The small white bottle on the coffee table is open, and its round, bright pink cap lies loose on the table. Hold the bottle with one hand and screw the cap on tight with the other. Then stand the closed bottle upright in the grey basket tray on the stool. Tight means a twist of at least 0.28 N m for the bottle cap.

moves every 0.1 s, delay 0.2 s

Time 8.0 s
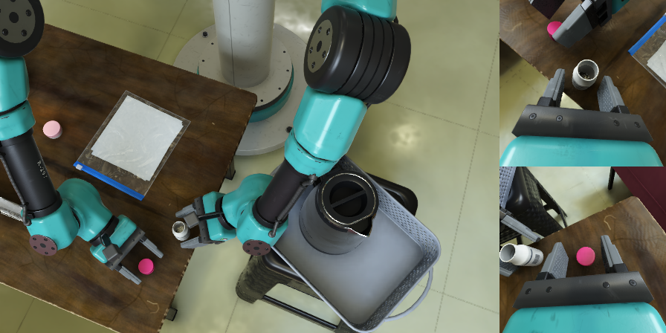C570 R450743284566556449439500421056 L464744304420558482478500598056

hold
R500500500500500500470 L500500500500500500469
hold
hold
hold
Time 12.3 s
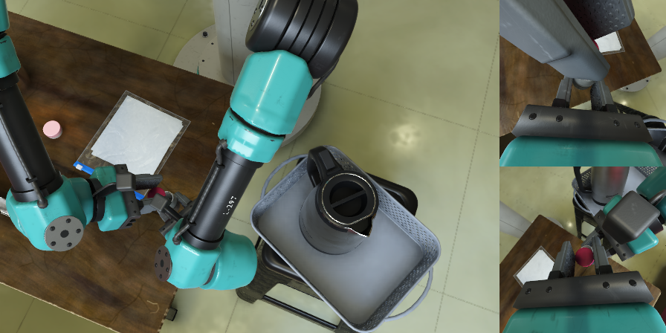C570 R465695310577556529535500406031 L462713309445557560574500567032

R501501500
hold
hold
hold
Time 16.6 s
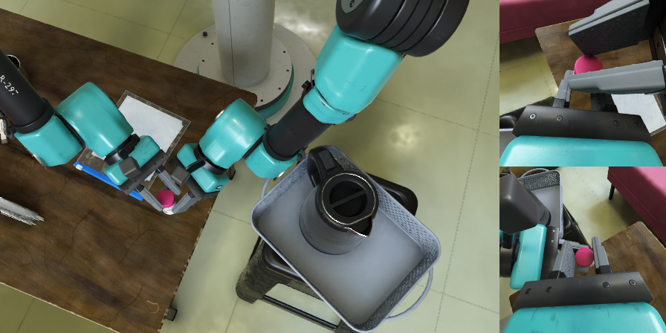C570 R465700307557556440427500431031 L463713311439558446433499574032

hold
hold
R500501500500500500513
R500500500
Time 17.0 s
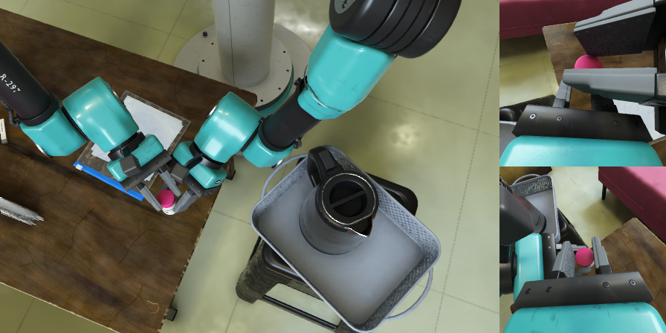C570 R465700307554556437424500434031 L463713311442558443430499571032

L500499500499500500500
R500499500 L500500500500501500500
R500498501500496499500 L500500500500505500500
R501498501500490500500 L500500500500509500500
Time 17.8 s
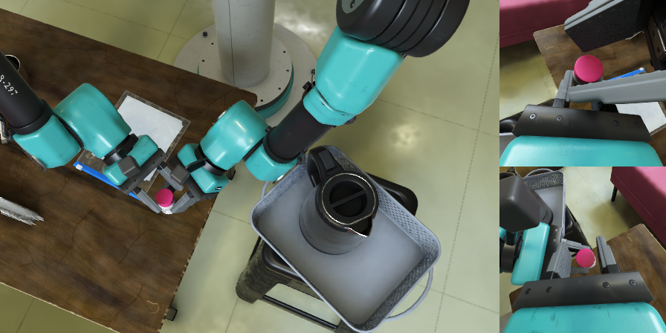C570 R466699308567555450440500420044 L462713311430557456447500585032

R501500502500480501500 L500500499500520499500
R502500502500480500500 L501500499501520499500
R501501502501480500500 L500500499501521499500
R501501502501478501500 L500500499500522499500
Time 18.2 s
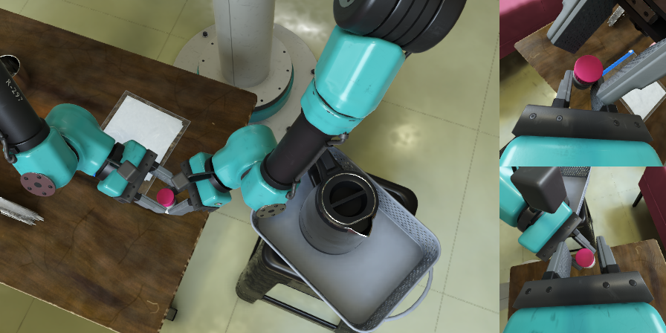C570 R466698309578555472466500406044 L463713311420557479474500597032

R501500503500476501500 L500501499500524499500
R501500503500474500500 L500501499500527499500
R500501503500472500500 L499500500500528499500
R500501503500471500500 L500500499500528499500
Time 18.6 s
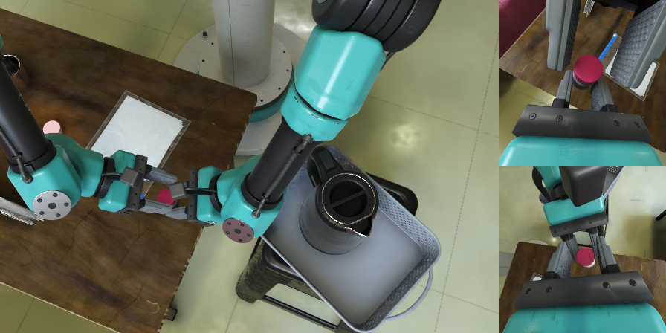C570 R466698310583556501502500400044 L463713310418557508510500599032

R500500503500472500500 L500500499500528499500
R500501503500472500500 L500501499500529500500
R500502503500474500500 L499501500500527500500
R499503502500476500500 L499501500500524500500
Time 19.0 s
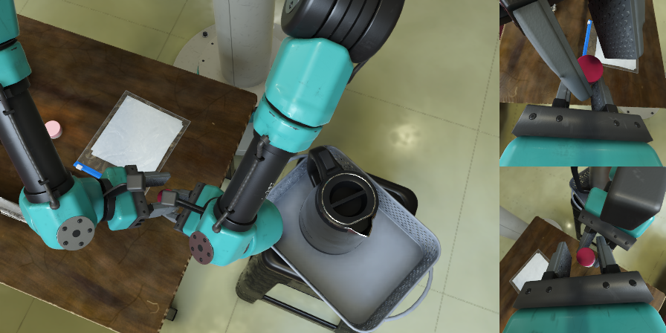C570 R466699311575556536544500410044 L463713309429557542551500586032

R499503501500480500500 L499500500500519500500
R500502501500486500500 L499500500500514500500
R500501501500493500500 L499500500500508500500
hold
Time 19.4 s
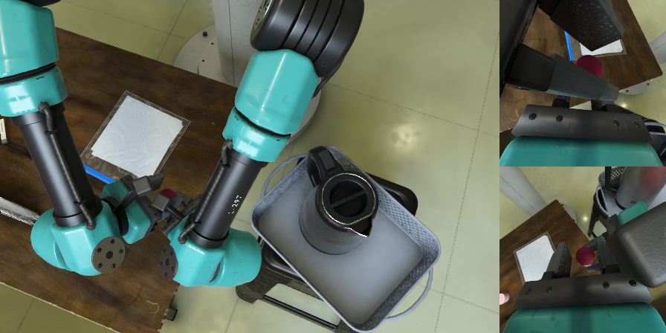C570 R466700311561556557568500427044 L462713309445557561574500567032

hold
R500500500500500500481
hold
hold
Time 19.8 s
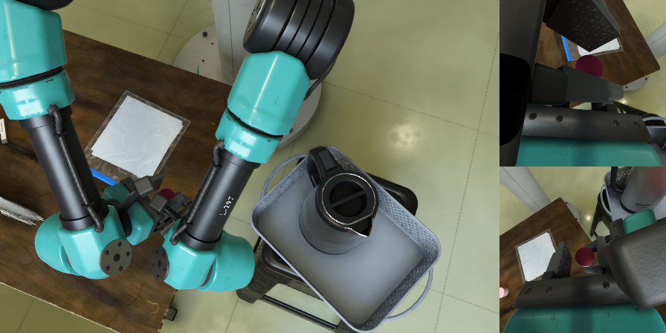C570 R465700312559556558570500428039 L462713309446557562576500565032

hold
hold
R500500500500500500492
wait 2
R501500500500507500500 L501500500500493500500
R501500499500513500500 L501500500500487500500
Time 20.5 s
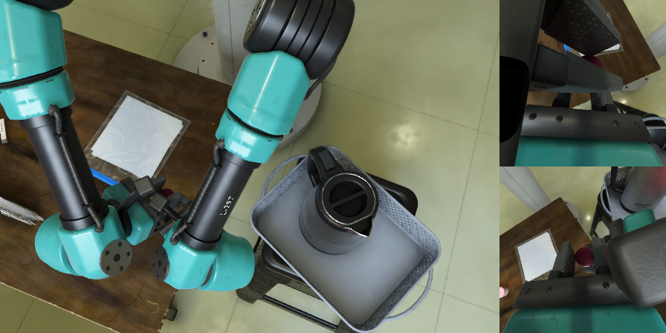C570 R465700312559556558570500428030 L462713309446557562576500565032

R501500499500516500500 L500500500500484500500
R501500499500518500500 L500499500500482500500
R501500499500519500500 L500499501500481500500
R501500499500519500500 L500499501500481500500
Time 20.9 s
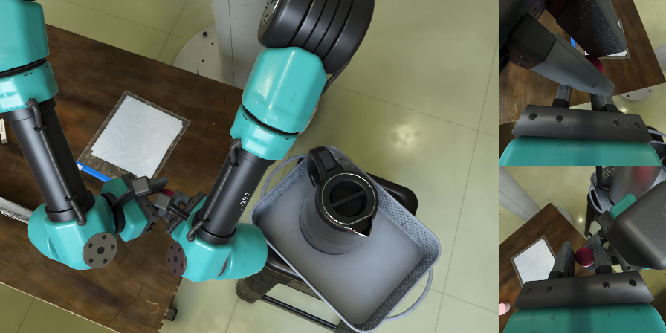C570 R466700311571556542551500414030 L463713310434557548559500581032

R501500499500519500500 L501500501500481501500
R501500498500519500500 L500500501500481501500
R501500498500519500500 L500500500500481500500
R500500498500518500500 L500499501500481500500
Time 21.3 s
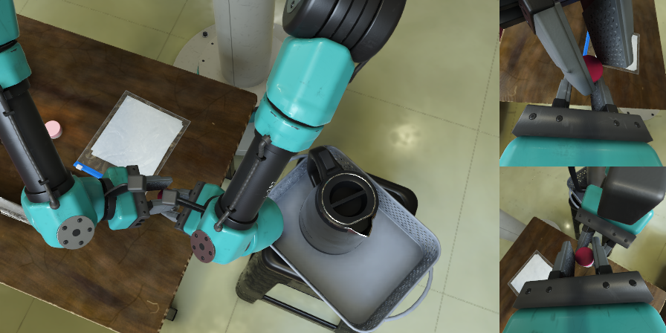C570 R466700310581556520524500403030 L463713310423557527533500595032

R500500499500518500500 L500499501500482500500
R500500498500519500500 L499500501500482501500
R500500498500519500500 L499500501500481501500
R500500498500519500500 L500499501500481500500
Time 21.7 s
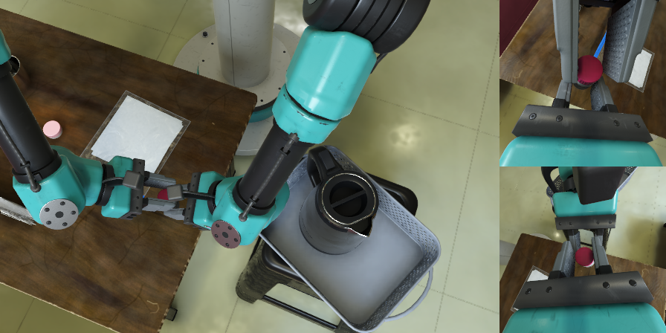C570 R466700309583556497496500400030 L463713310418557504505500600032

R500500498500519499500 L500500501500481500500
R500500498500519499500 L499500501500481501500
R500500498500519500500 L498499501499481501500
R500500498500519500500 L498499501499481501500
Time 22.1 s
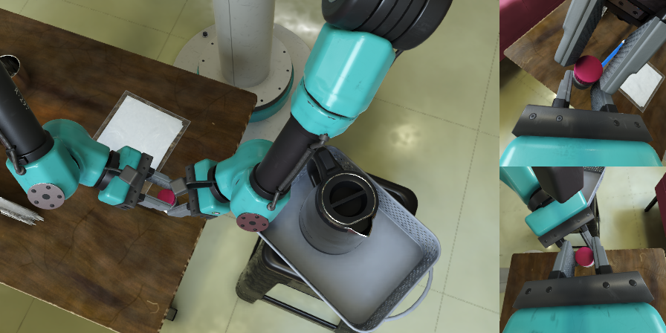C570 R466700309578556473468500405030 L463713311421558481476499597032

R499500498500519499500 L498499501499481501500
R500500498500518499500 L499499500499482501500
R500500497499518499500 L499499500499482501500
R500500497500518499500 L499500500499482501500
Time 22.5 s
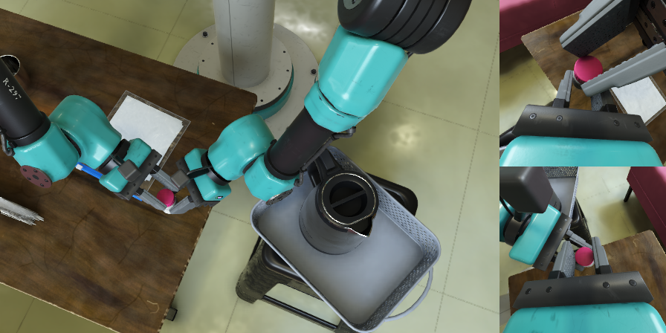C570 R465700308567557452442500418030 L463713311429558459450499586032

R499500498500515499500 L499500500499485500500
R499500498499511499500 L499500500499489500500
R499500499500507499500 L499500500499494501500
R500500498500504499500 L500500499499496501500
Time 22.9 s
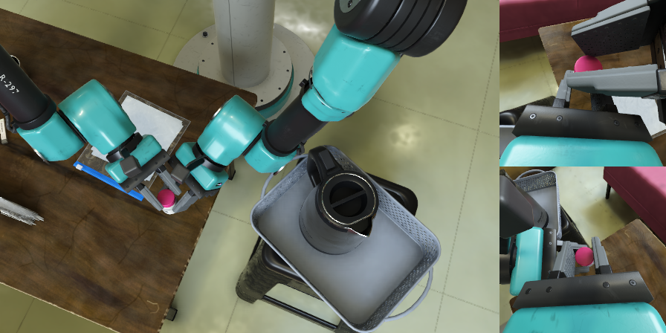C570 R465700308556556439427499432030 L463713312440558445433500574032

hold
hold
L499500500499498500512
hold
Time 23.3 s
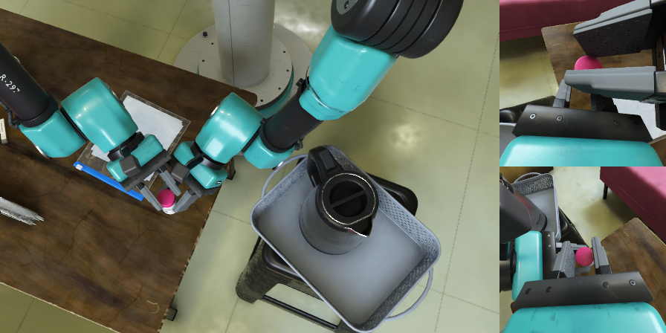C570 R465700308555556438426500433030 L463713311440557444431500573032

L499500500500499500500
hold
hold
hold
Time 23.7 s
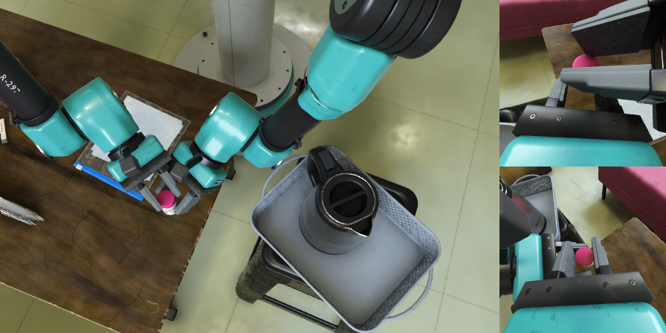C570 R465700307554556437424500435030 L462713311441557443431500572044

R497500498 L504499505500500500516
R496499495 L508499510
R504499492500498500500 L512499516
R514499491500496500500 L513498522500501500500
R523499493500493500500 L512495530500503500500
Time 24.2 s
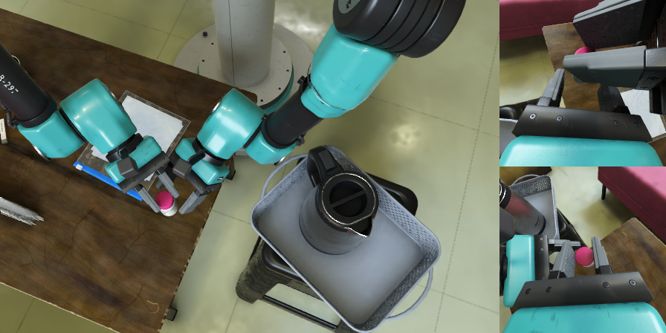C570 R464700306555556437425500434030 L465713314441557443431500572060

R529500497500490500500 L510494535500504500500
R535502499500488500500 L508493537500503500500
R538502501500486500500 L505493535500503500500
R542503503500482500500 L503493530500503500500
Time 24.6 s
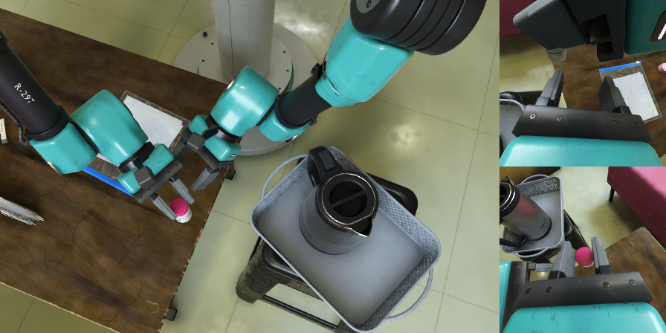C570 R475700304562556445433500425030 L470710328439558446434500575060

R545506504500480500500 L501494525
R547508504500479501500 L500495520500501501500
R548511505500477501500 L499497515
R548517506500476500500 L500498508500501500500
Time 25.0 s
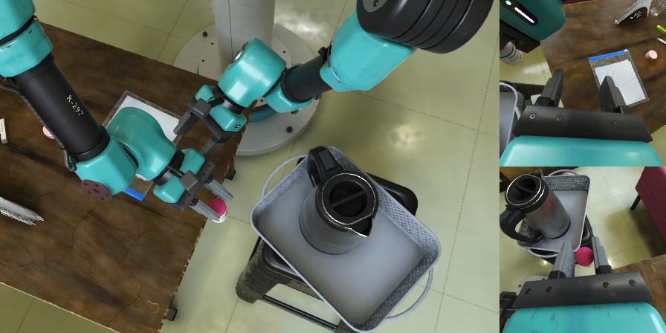C570 R494702305575555463456500410030 L471707341437558448436500577060

R546523507500477500500
R538529506500480500500
R528533505500484500500
R517535503500489500500
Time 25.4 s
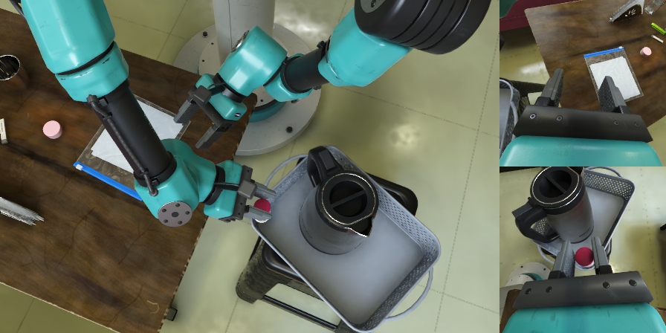C570 R514710308583556491490500401030 L471707344437557448437500577060

R510533502500494501500
R504530501
R501525500
R500519499
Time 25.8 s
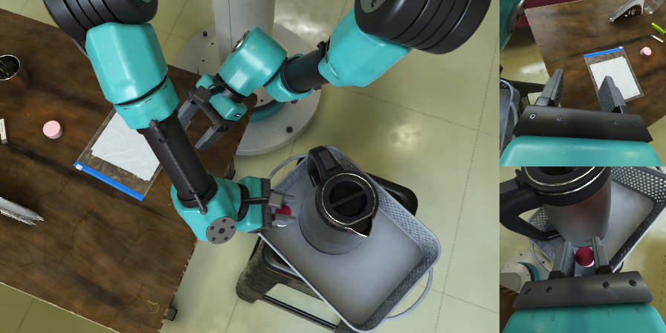C570 R521725309583556504505500400030 L471707344437557448437500577060

R500514500
R500507500
hold
hold
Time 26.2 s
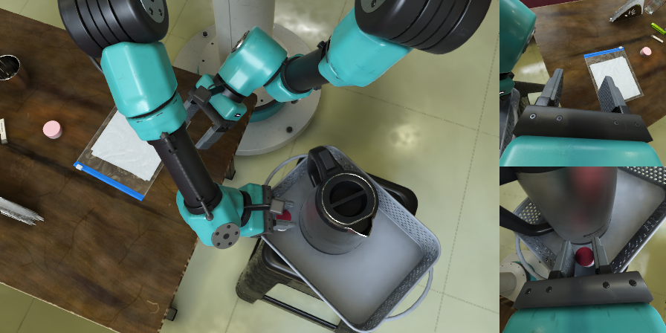C570 R521733309583556504504500400030 L471707344437557448437500577060

hold
R500500500
R500502500
R500504500
R500504500
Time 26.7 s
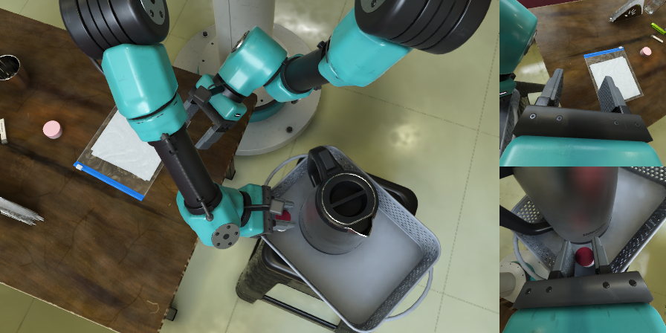C570 R521733309583556504504500400030 L471707344437557448437500577060

R500500500
hold
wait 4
R500500500500500500511
hold
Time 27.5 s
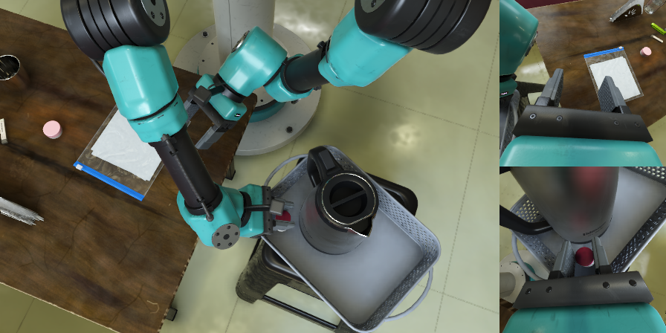C570 R521734309583556504504500400030 L471707344437557448437500577060

hold
hold
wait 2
R499491500500500500507
R498481500
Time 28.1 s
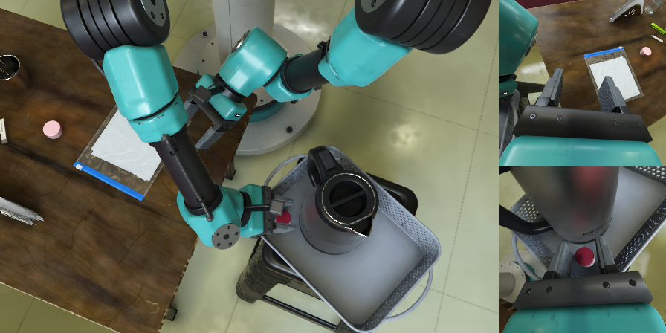C570 R521734309583556504504500400041 L471707344437557448437500577060

R496471499
R493465500
R488462500
R485463500
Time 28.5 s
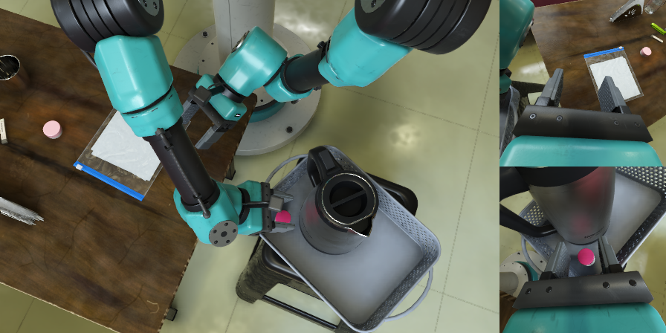C570 R520724309583556503504500400048 L471707344436557448437500577060

R484468499
R485474499
R487480500
R490485500
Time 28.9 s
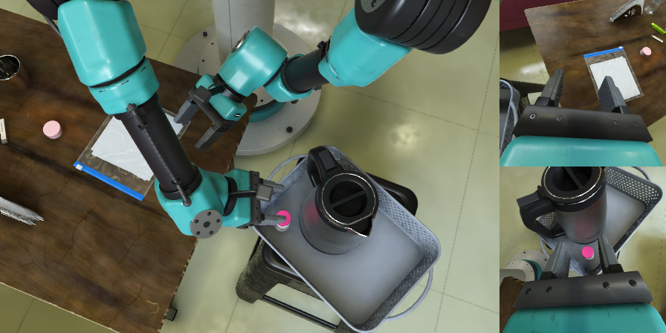C570 R514709309583556503504500400048 L471707344436557448437500577060

R494492500
hold
hold
hold
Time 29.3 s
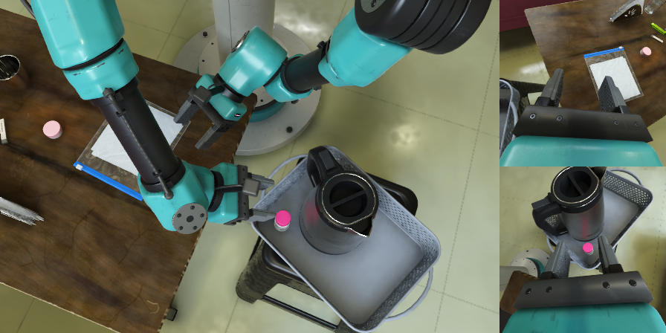C570 R510703309583556503504500400048 L471707344437557448437500577060

hold
hold
hold
hold
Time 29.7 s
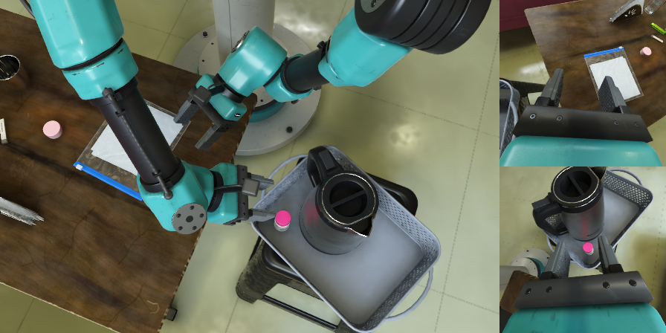C570 R510703309583556504504500400048 L471707344437557448437500577060

hold
hold
hold
hold
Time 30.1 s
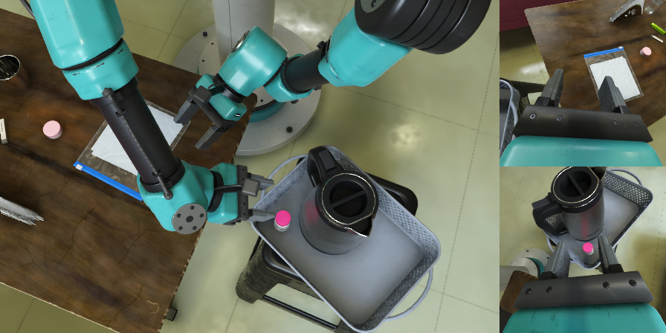C570 R510703309583556504504500400048 L471707344437557448437500577060

done
